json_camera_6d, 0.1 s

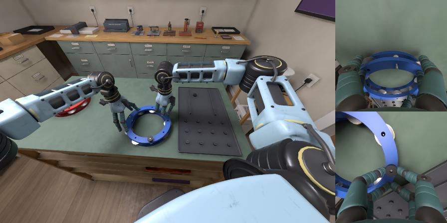R -12 -1 587, 0 65 76, 63 -59 51, 17, tips 18 -16 130, 19 17 131, -19 5 127, -19 -7 127. L -196 34 567, 21 67 71, 20 -74 64, 112, tips 19 66 131, 19 -66 131, -19 -66 131, -19 66 131. Base. Head -26 49. Camera 498, 0 -66 -76
{"right": {"position": [-0.012, -0.001, 0.587], "rotation": [-0.777, -0.479, 0.408, 0.629, -0.590, 0.506], "gripper": 0.017, "thumb": [0.018, -0.016, 0.130], "index": [0.019, 0.017, 0.131], "middle": [-0.019, 0.005, 0.127], "ring": [-0.019, -0.007, 0.127]}, "left": {"position": [-0.196, 0.034, 0.567], "rotation": [-0.958, -0.006, 0.287, 0.196, -0.743, 0.639], "gripper": 0.112, "thumb": [0.019, 0.066, 0.131], "index": [0.019, -0.066, 0.131], "middle": [-0.019, -0.066, 0.131], "ring": [-0.019, 0.066, 0.131]}, "base": [0.000, 0.000, 0.000], "head": [-0.460, 0.856]}

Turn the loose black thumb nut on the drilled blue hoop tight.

{"right": {"position": [-0.022, 0.003, 0.584], "rotation": [-0.182, -0.741, 0.646, 0.983, -0.138, 0.120], "gripper": 0.002, "thumb": [0.018, -0.004, 0.126], "index": [0.019, -0.002, 0.123], "middle": [-0.019, -0.003, 0.123], "ring": [-0.019, 0.000, 0.124]}, "left": {"position": [-0.196, 0.041, 0.576], "rotation": [-0.962, -0.013, 0.273, 0.192, -0.742, 0.642], "gripper": 0.112, "thumb": [0.019, 0.066, 0.131], "index": [0.019, -0.066, 0.131], "middle": [-0.019, -0.049, 0.136], "ring": [-0.019, 0.053, 0.135]}, "base": [0.000, 0.000, 0.000], "head": [-0.459, 0.856]}
